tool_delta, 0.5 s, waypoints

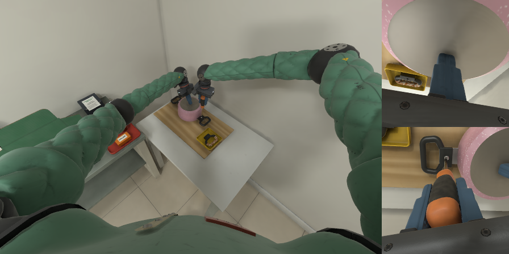R 75 709 708, 0 100 0, -87 0 50, 29. L -5 796 790, 30 90 -30, 71 0 71, 0. Base. Head 5 53. Camera 1661, 0 81 59, 100 0 0

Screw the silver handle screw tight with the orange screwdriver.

R498499500500500376471 L503500507500500500500 E500500
